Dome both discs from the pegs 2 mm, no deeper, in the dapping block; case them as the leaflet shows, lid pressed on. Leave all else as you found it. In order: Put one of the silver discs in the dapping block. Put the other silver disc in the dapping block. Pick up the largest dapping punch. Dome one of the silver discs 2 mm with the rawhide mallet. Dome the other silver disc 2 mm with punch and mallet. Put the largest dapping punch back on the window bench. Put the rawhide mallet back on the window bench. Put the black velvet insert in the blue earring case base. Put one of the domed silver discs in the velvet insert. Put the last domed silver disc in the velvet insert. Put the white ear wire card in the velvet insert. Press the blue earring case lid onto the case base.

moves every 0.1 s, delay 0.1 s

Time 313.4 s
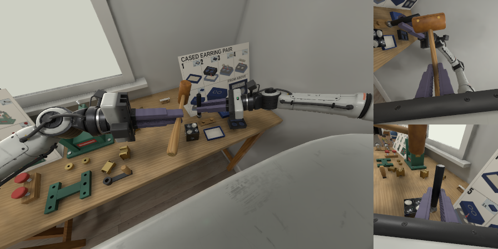C552 R513596352408533520522500598018e623543289 L496565308596517523515401507013e382562237 E476552

R505499512 L500499500501500500500
R502499504500501501500
hold
hold
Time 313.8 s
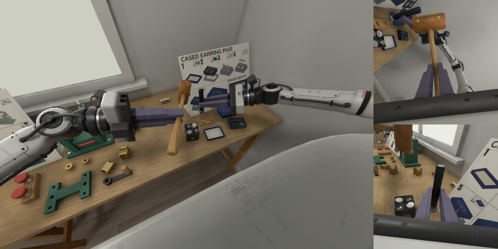C552 R515596356408534522523500597018e623544290 L496565308596517523516401507013e382562237 E476552

R493499488500497502500 L500499496503503496500
R487499477501494504500 L500499492505507492500
R484499472501493505500 L500499491505509491500
R485499472501493506500 L500498492505508491500
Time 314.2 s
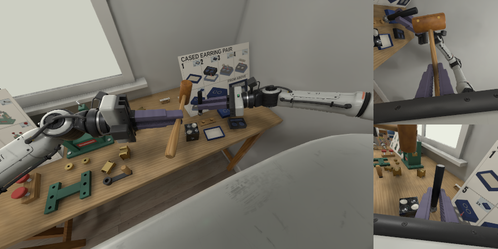C552 R511595350406530517517499598018e623545290 L496565306598509517509400501013e385570236 E476552

R486499472500493506500 L500498492505508491500
R486499473500493505500 L500499492505507491500
R486500474501493505500 L500499494503504494500
R487502476501494505500
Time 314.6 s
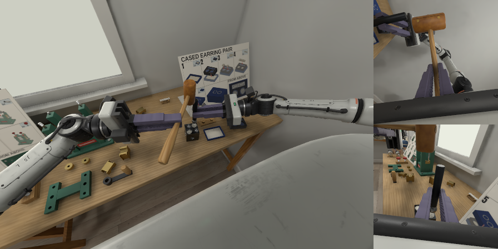C552 R505595338403522507507500600018e622548290 L496564303600495506495400495013e390577235 E476552

R491505482500496503500
R494507489
R497507494
R499505497 L500500500
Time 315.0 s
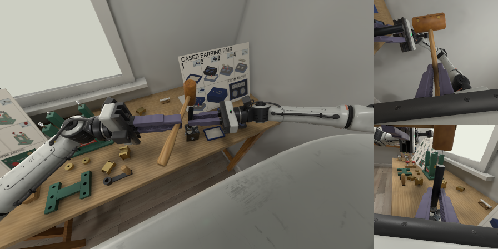C552 R501598331402519503502499600018e621551290 L496564303600495506495400495013e390577235 E476552

R500504499 L500504500499500501500
R500503500 L501508501498501502500
L501510501498500502500
L501509500498500501500
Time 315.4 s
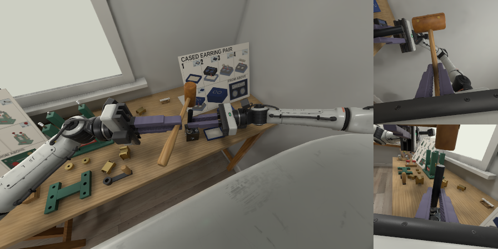C552 R501599331402519502502499600018e621552290 L496567303600497505497400497013e390577236 E476552

R500501500 L500505500499500501500
hold
hold
L499478499506500494500
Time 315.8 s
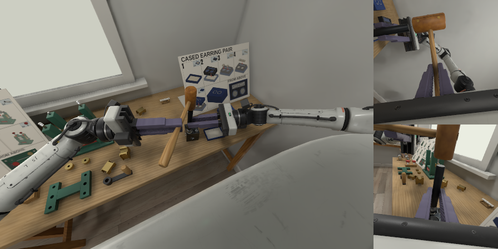C552 R501599331402519502502500600018e621552290 L496569303600499505499400499013e390576236 E476552

R500502501500500499500 L498458497512500490500
L499458497513500491500
L501479499
L505546505487500509500
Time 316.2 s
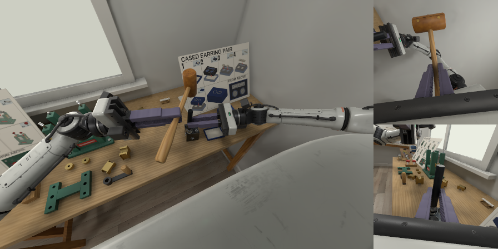C552 R501600331402519502502500600018e621552290 L496554302599487504488402485013e391578237 E476552

L506593508474500519500e495489504
L498518502495500503500e497496499
L492424496522499484500
L494424493521499485500
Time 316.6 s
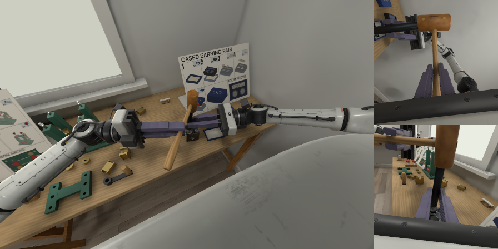C552 R501600331402519502502500600018e621552290 L496565304600494505494400495012e391578236 E476552

L500480497505499497500
L506559506483500513500
L506599508472500521500
L498518502495500503500
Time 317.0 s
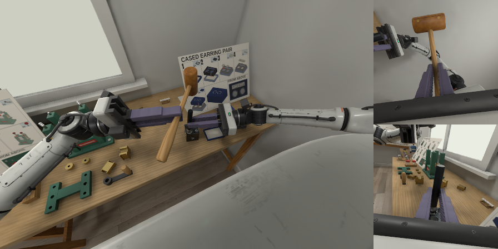C552 R501600331402519502502499600018e621552290 L497570304600499505499400500013e391577237 E476552

L492425496521499485500
L495424493521499486500
L501481497505499497500
L506559506483500513500
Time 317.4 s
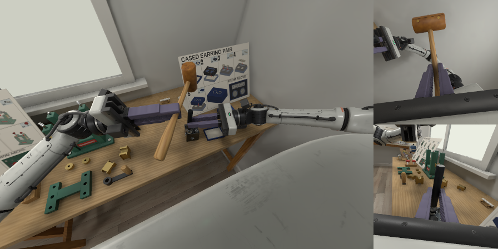C552 R501600331402519502502499600018e621553290 L496552302599484504485403482013e391578237 E476552

L506599509472500522500
L498518502495500503500
L492424495521498484500
L495424493521499486500
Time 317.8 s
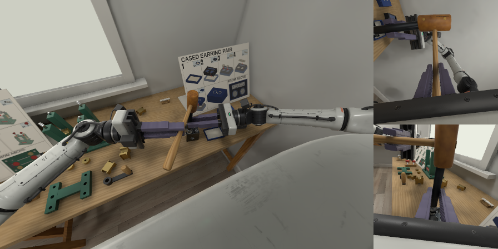C552 R501600331402519502502500600018e621552290 L496566304600493505493400495013e391579236 E476552

L500481497506500497500
L505558506483500513500
L506599509471500522500
L499518502495500503500
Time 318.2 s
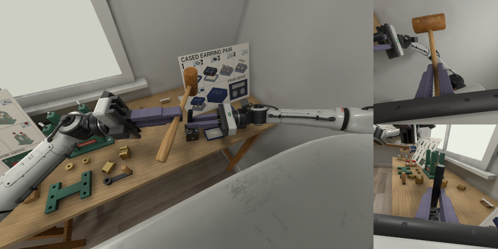C552 R501600331402519502502499600018e621552290 L497570304600499505499400500013e391577237 E476552

L493428496521498485500e499503496
L495447494514499491500
L500512499496500504500
L501537503489500508500
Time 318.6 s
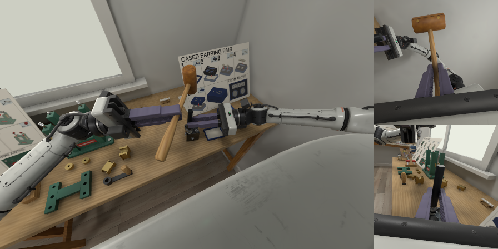C551 R501600331402519503502499600018e621552290 L496558303599489505490401489013e390577236 E476552

L501529502492500507500
L501515501497500504500
hold
hold
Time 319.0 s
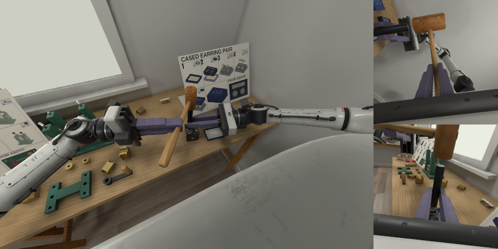C552 R501600331402519502502499600018e621552290 L496569303600499506499400499013e389576236 E476552

hold
R500496500 L500494500
R501491500 L500488500
R501486502500500499500 L500481499
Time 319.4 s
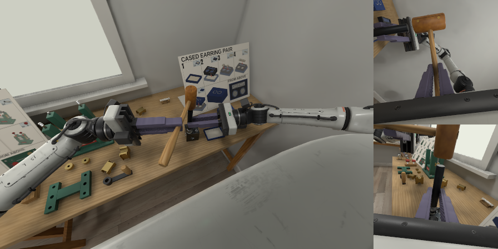C552 R501598331402520503503500600018e622551290 L496566303600499506499400499013e389575237 E476552

R502485505499500498500 L500476500500500500500
R506487511496500496500 L499476504500497506500
R510489517494500494500 L497481507500495513500
R513490520493500492500 L495491511499493519500
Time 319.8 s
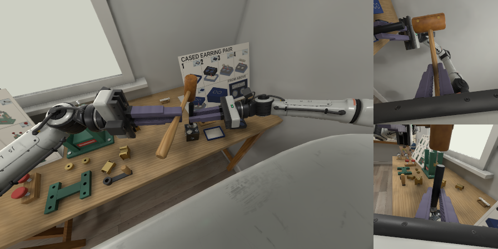C552 R504593336404527501503505600018e622546290 L496557305599509510509400500013e384564240 E476552

R514491521493500491500 L493502514499492522500
R517492523492501490500 L491509516499491523500
R521492525491502489500 L490513517499491523500
R526492529490503487500 L489517517499491523500
